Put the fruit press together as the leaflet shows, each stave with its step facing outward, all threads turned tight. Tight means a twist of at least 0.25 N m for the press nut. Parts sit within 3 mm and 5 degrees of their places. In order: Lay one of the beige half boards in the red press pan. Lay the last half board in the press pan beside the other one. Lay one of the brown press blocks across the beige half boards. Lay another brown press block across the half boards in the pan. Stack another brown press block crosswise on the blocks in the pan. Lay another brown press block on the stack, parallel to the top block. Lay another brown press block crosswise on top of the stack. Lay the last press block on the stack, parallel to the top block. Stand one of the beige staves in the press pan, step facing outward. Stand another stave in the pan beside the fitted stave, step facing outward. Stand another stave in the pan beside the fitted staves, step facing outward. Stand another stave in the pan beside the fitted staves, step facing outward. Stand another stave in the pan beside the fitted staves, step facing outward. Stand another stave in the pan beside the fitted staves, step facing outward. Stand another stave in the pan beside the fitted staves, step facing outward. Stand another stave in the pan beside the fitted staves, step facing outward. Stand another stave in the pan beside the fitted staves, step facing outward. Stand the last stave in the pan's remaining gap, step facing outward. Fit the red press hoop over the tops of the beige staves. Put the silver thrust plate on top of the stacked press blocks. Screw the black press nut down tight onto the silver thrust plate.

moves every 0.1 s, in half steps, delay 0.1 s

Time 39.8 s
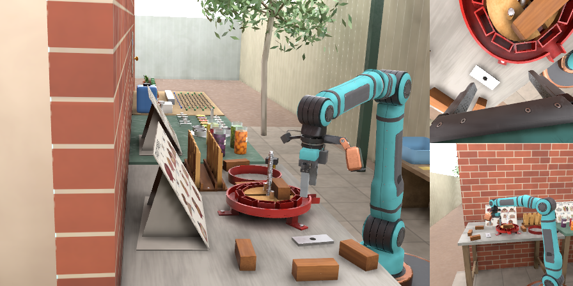C514 R573623604499600501545500589110

R513540347497566499500
R500538344498566501500
R490534342498566501500
R482532344498564501500
R474530346497564499500
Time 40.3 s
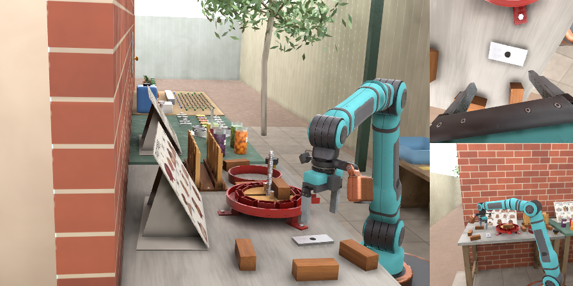C514 R573631572500600501581500559110

R468528347497562499500
R465526355498560501500
R466522370498552501500
R473516398498542501500
R479510428498530501500
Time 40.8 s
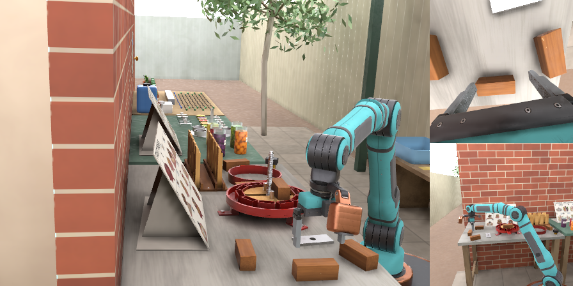C514 R568636546500600501597500525110

R486504458498518501500
R492500479
hold
hold
hold
